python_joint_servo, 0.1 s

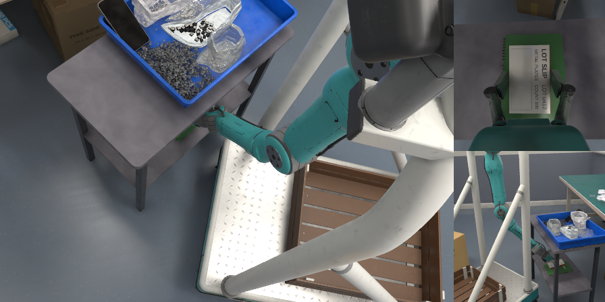R joints 49 -2 46 -92 11 -99, 613 -294 335, 59 -39 -71, -55 -83 0, 75. Camera 582 415 1726, -11 -39 -91, -97 -16 19
arm.servo_j([0.860, -0.039, 0.808, -1.609, 0.196, -1.728])
arm.gripper.move(0.075)

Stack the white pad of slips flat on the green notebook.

arm.servo_j([0.850, 0.021, 0.711, -1.426, 0.173, -1.888])
arm.gripper.move(0.060)
